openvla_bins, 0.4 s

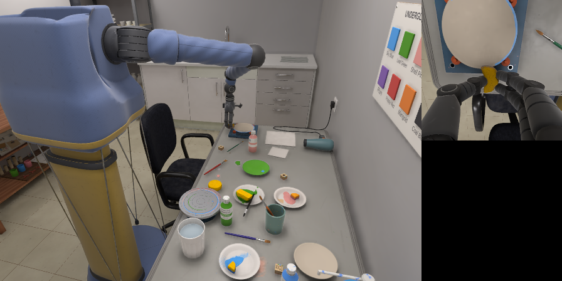R 136 -117 1884, 3 88 47, -27 46 -84, 16, tips 0 -21 177, 15 18 178, -15 18 179. Base. Camera 1605, -4 -88 -48

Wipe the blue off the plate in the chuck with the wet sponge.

128 123 124 128 124 125 2 128 128 128 128 128 128 128 128 128 128 128 128
